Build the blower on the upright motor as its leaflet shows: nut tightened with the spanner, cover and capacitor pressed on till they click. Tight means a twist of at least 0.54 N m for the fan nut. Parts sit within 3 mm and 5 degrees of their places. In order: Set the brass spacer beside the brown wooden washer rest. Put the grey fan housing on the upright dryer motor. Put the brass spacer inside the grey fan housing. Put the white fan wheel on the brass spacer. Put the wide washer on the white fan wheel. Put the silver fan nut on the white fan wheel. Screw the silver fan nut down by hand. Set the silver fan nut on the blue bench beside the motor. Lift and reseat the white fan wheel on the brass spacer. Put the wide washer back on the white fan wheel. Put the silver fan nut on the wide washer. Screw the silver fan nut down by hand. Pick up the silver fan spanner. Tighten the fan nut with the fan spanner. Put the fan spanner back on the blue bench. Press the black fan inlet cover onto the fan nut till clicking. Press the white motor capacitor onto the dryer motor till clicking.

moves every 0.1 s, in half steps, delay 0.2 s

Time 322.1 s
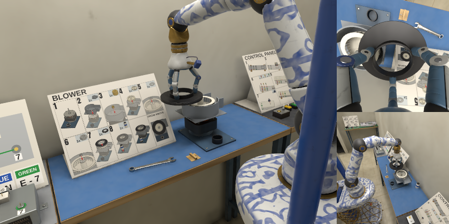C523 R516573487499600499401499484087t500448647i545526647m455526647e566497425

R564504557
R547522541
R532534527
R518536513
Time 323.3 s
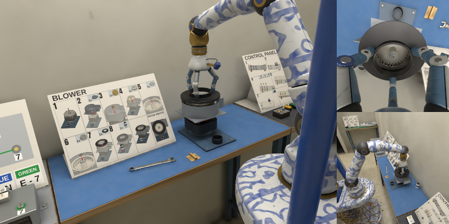C523 R529582499500600500401500484087t500448647i545526647m455526647e570499432

R498508503
R499508502
R500508500
R501508498
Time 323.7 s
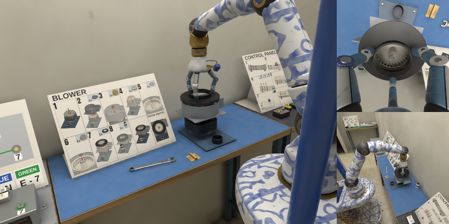C523 R529584500500600500401500484087t500448647i545526647m455526647e569499432

R500510500
R500510500i478489496m522489496
R500512500
R500516500
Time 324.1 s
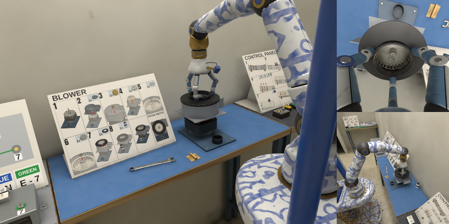C523 R529585500500600500401500484087t500448647i545526646m455526647e569499433

R500520500
R498522499
R498526499i479488498m522487496
R498530499
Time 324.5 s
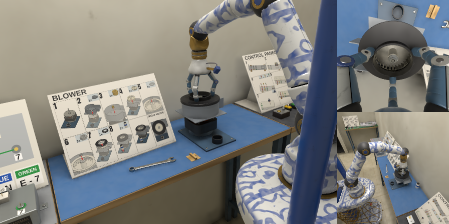C523 R529586500500600498401499484087t500449647i545526645m455526647e569500434

R498534499
R499500502500500500500
R499500502503500502500
hold
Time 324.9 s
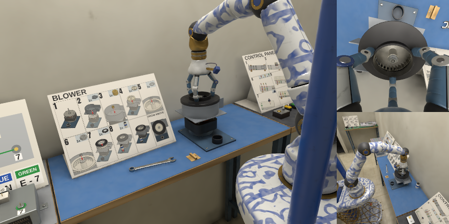C523 R529586500501600497401500483087t500449647i545526646m456526647e568501435

hold
hold
hold
R498500499
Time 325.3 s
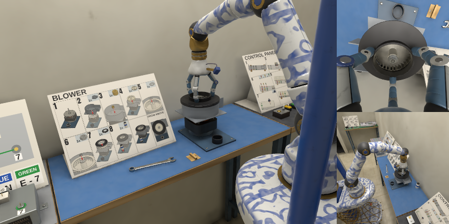C523 R529586500500600499401499483087t500448647i545525646m456526647e569500433

R498504499503502499500
R500508500
R500510500i477489497m520487497
R500516500
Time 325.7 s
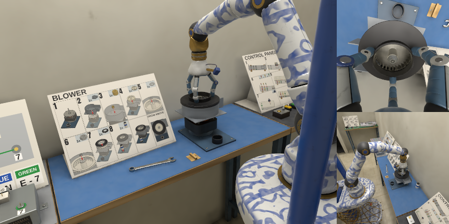C523 R529587500500600501401500484087t500448647i545525646m456526647e569499433

R500520500
R500524500t500517498i478488497m521488496
R500528500
R499532502
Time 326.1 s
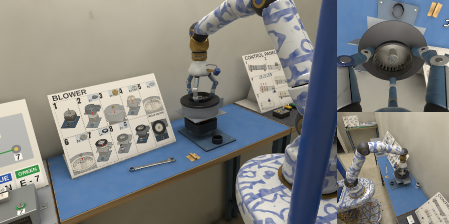C523 R529587499499600501401499484087t500448647i545525646m456526646e569499433

R499534502
R498502503500500500500
R499502502
hold
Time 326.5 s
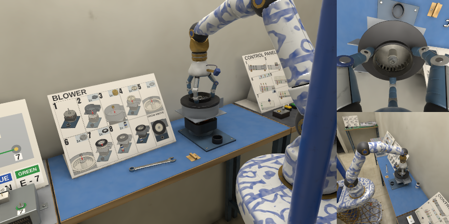C523 R529587500499600500401499484087t500448646i545525646m456525646e569500433

hold
R499502502
hold
Rt500517498i480490497m519488497
Rt500509501i485493500m512492500
Rt500494504i501502504m497501504
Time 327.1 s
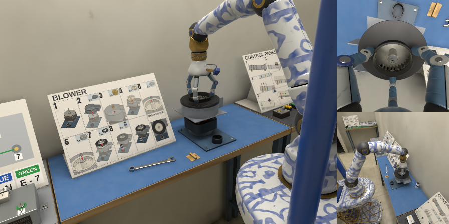C523 R529587500499600501401500484087t500448647i546525646m456526646e569499433

Rt500479503i513509504m485508503
Rt500472499i524515500m474515499
Ri524515498
Rt500488497i519512496
Rt500499499i510506496
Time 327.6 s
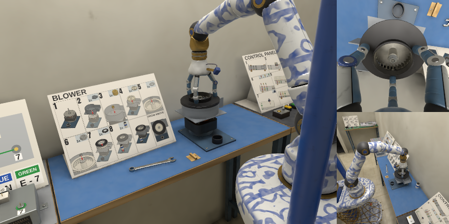C523 R529586500499600500401499484126t500425649i558533650m438535649e569500433

Rt500497499i506504497
Rt500498499i503502499m499501500
R501496498t500507500i496498501m503498500
R501484498t500513500i489494501m508495500
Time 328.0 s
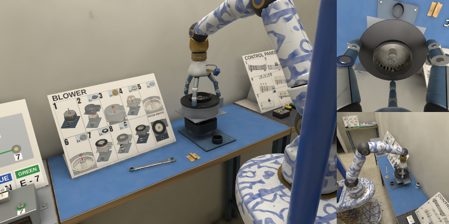C523 R529587500499600501401499484142t500418647i574543645m429540647e569500433

R501470498500506500500t500512500i488493501m510494500
R501464498502524501500t500509500i490494500m509495500
R503466495506546506500t500506500i491495500m509495500
R504476490509566508500t500505500i491495500m509495500
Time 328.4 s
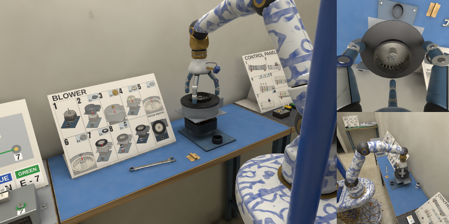C523 R529583499499600501401499488126t500430647i562536647m438535647e570498431

R505482489510580511500t500504500i491495500m509495500
R505486489508584514500t500505500i491494500m509495500
R506488487507584516500t500507500i491494500m509495500
R506490487505584518500t500508500i490494500m510495500
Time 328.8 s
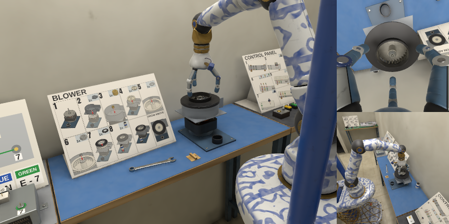C523 R530578497494599510412490546103t500438647i551529647m450529647e572494423

R506492487504584519500t500508500i490495500m510495500
R507492485502584523500t500508500i490495500m510494500
R508494484501582524500t500508500i490494500m510494500
R508500484501576524500t500508500i496497500m504497500
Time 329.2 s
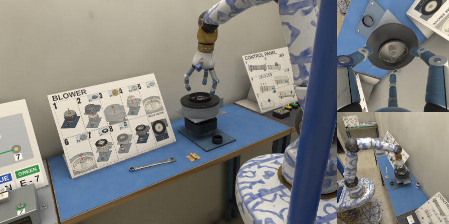C523 R531576495488597519459478588079t500447647i539523647m461523647e576491415

R505504484501564522500t500510500i495497500m505497500
R504504490500536512500t500512500
Rt500503499i493496498m507496498
Rt500501500i499499500m501499500
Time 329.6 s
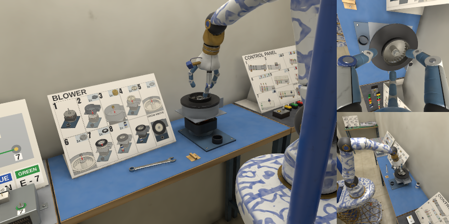C523 R532576492484595526505475597062t500459647i533519647m467519647e580489409

Rt500502500
Rt500504500i501501500 B500499500
Rm499501500 B499492500
B498482500
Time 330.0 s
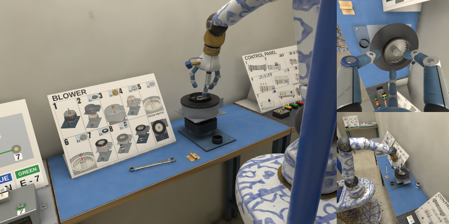C523 R532576492484595526505475597057t500463647i531518647m469518647e580489409

B496471500
B495462500
B495455500
B494452500
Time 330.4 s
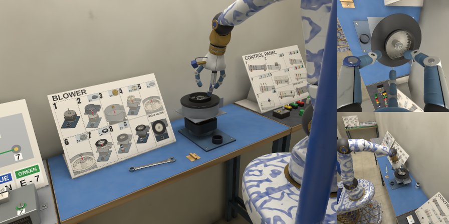C523 R541576494484595526505475597056t500464647i531518646m469518647e591489411

B494451500
B494453500
B495458500
B496466500
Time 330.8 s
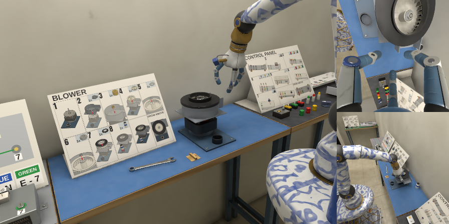C523 R562576498484595526505475597056t500464647i531518646m469518647e612489416

B497476500
B498487500
hold
hold
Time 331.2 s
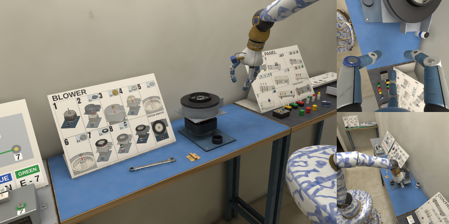C523 R575576501484595526505475597056t500464647i531518646m469518647e623489418

hold
hold
R494500513501506503500
R486502526500512507500
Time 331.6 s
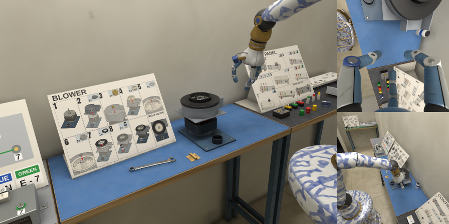C523 R575576501484595526505475597056t500464647i531518646m469518647e623489418

R479504541499522513500
R475506551498532518500
R471508562496544526500
R465512570495554535500
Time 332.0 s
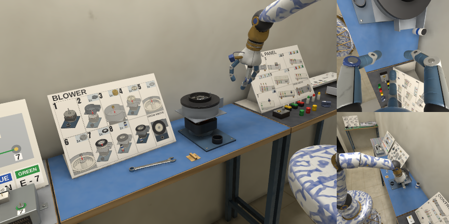C523 R572577508481594527519477595056t500464647i531518646m469518647e619491424

R463518578492564542500
R462524580489572547500
R461534577484572551500
R461546570483570553500
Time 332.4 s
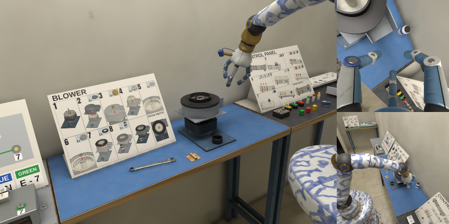C523 R563580523469590532561493579056t500464647i531518646m469518647e612496435

R468560555484562549500
R473566535485550543500
R479562522487538532500
R483552515490528524500
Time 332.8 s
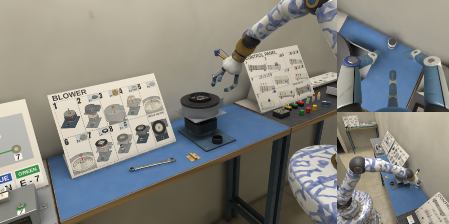C523 R555591537456581538587529539056t500464647i531518646m469518647e609503447

R484542511495516516500
R489530510497508508500
R494514506500504504500
hold
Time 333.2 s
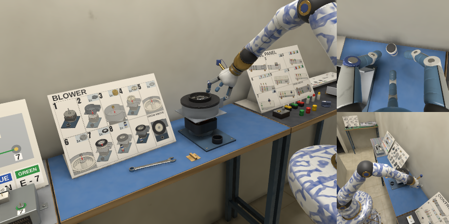C523 R551601540451577541587544521056t500464647i531518646m469518647e609508453

hold
hold
R493508503
R490516508
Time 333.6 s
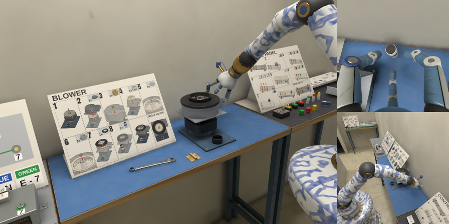C523 R550602541450576541587546520056t500464647i531518646m469518647e610508454

R487520509
R489520507
R489520507
R489520507
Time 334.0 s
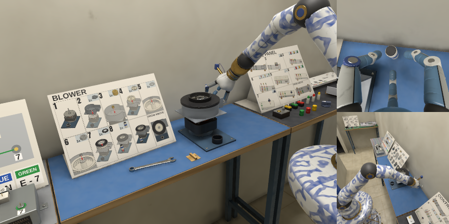C523 R548606542450576541587546520056t500464647i531518646m469518647e608511456

R489520507
R489520507
R487518509
R487518509
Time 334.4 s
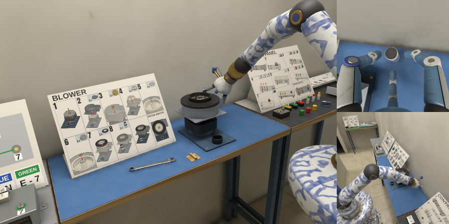C523 R546610544450576541587546520056t500464647i531518646m469518647e606515459

R487518509
R489518510
R490516508
R491512506
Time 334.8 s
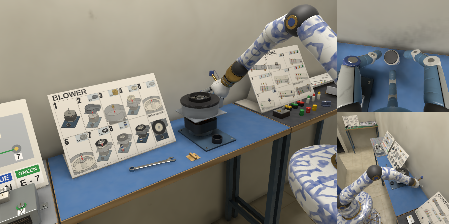C523 R543615546450576541587546520056t500464647i531518646m469518647e604519462

R495506504
hold
hold
Rt500503500i498499501m503498500
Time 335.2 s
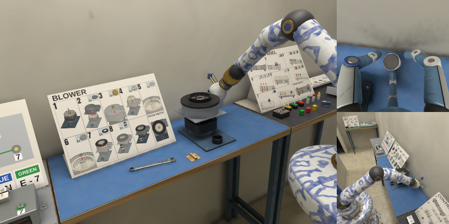C523 R541617547450576541587546520056t500464647i531518646m469518647e603521463

Rt500508500i494496501m508496500
Rt500512500i490494500m511494500
Rt500512500i489494500m511494500
Rt500512500i489494500m498501500
Rt500502499i496497498m504497498
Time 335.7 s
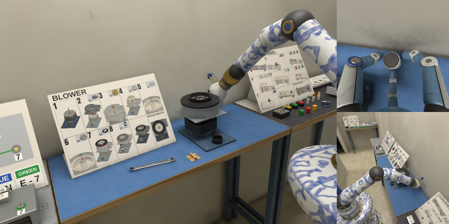C523 R542617547450576541587546520038t500474647i524514647m477514647e603520463

Rt500507496i489492494m512493494
Rt500512493i482487489m519489491
Rt500511495i487490493m512494495
Ri488491494m508496497
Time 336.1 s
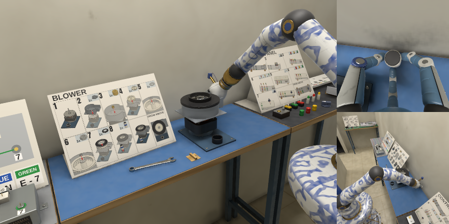C523 R542617547450576541587546520033t500474647i522514646m481511645e603520463

Ri489490494
Rt500511495
Rt500512495i488488493
Rm508495497
R500496500i487487493
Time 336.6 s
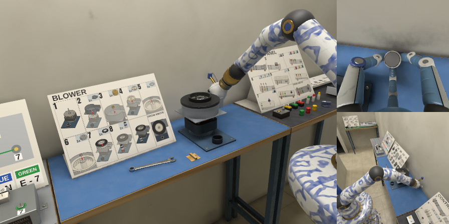C523 R542616547450576541587546520032t500475646i522514646m482511645e603520463

R500490500t500513495
R505478496i487486492m509495496
R514466490
R520454484
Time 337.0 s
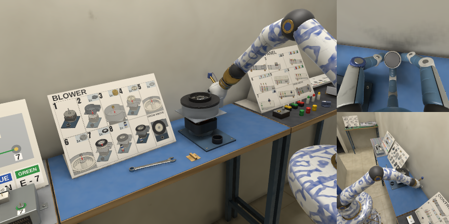C523 R542614547450576541587546520032t500475646i522514646m482510645e604519462

R522442481t500514494i485485491m510494495
R525428475t500515493i484484490m511493494
R528418470
R528410466i485483490m510494495
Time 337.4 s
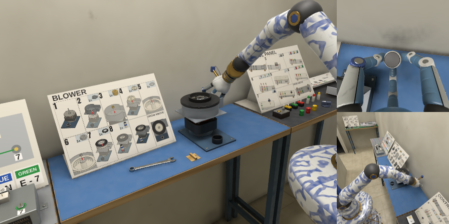C523 R547602543450576542587546520031t500475646i522513646m483510645e607510454

R526406462500500500500
R520406453502498501500
R515408443m508495496
R506418430
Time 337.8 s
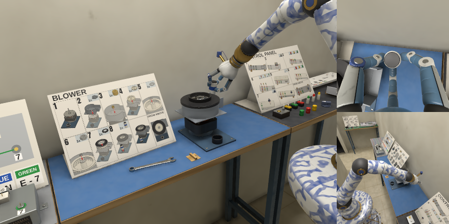C523 R552585536450575542586546521031t500475646i523512646m483510644e612499440

R501430420500500500500
R495446410
R492462400501498498500
R491478395501498498500t501515494i485483490m507495497
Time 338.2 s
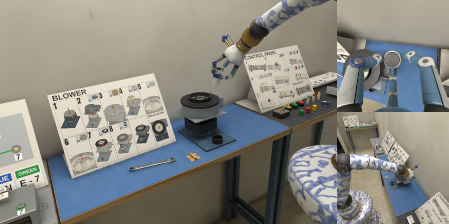C523 R553568520449574543586546522031t500475646i523512646m483510644e619490423

R492490393500498500500
R493500391
R494506393500498500500t501515494m506495497
R497510399
